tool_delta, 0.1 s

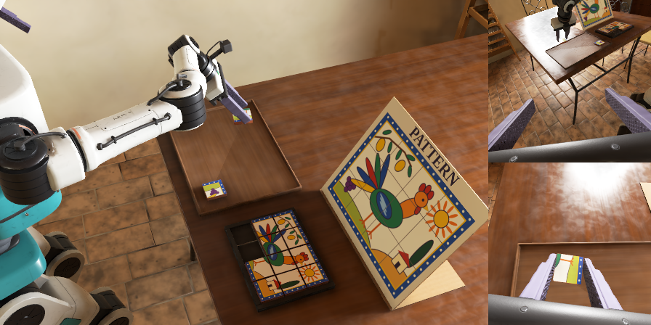R 2 987 1141, 56 82 10, 17 1 -99, 49. L -597 828 1228, 82 55 -14, -18 2 -98, 128. Camera 1066, 0 72 69, 100 0 0

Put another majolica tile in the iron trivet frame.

R497562490486500519491 L500500500500500500500
